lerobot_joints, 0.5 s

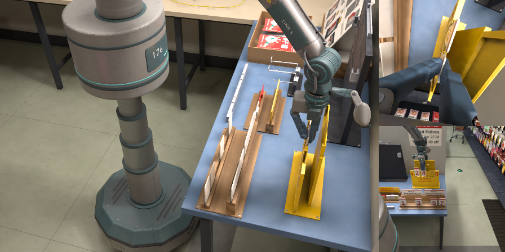R joints 9 73 63 0 44 73, 719 -112 198, 1 0 -100, 99 14 1, 2. Torso joints 437. Base. Camera 807 -1028 1044, -34 65 -67, 90 43 -4
{"j1.pos": 9.2, "j2.pos": 72.6, "j3.pos": 62.7, "j4.pos": 0.0, "j5.pos": 43.9, "j6.pos": 72.6, "grip.pos": 2, "t1.pos": 436.9, "forward.pos": 0.0, "left.pos": 0.0, "turn_left.pos": 0.0}

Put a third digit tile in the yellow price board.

{"j1.pos": 9.2, "j2.pos": 72.0, "j3.pos": 62.8, "j4.pos": 0.1, "j5.pos": 44.3, "j6.pos": 72.6, "grip.pos": 24, "t1.pos": 436.9, "forward.pos": 0.0, "left.pos": 0.0, "turn_left.pos": 0.0}
